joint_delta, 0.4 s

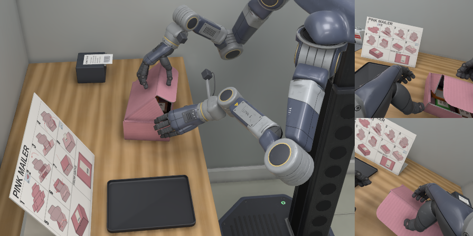R joints 38 35 -57 111 26 -90 37, 483 -107 174, -5 24 -97, 100 3 -5, 61, tips 15 8 124, 21 85 125, 4 84 125, -13 86 122, -27 83 111. L joints 59 58 -120 119 -7 -54 133, 454 53 140, 30 -66 -69, -92 -40 -2, 70, tips 14 -5 124, 21 -89 125, 4 -90 125, -12 -88 122, -28 -92 108. Torso joints 622. Base. Camera 558 1268 1080, -8 -79 -61, -99 10 1

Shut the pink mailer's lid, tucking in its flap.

R501499499500498502499497t499504500i500500500m500500500r500500500l499504499 L456663517448650663400503t500502500i500499500m500498500r499496499l500499500 B500500500
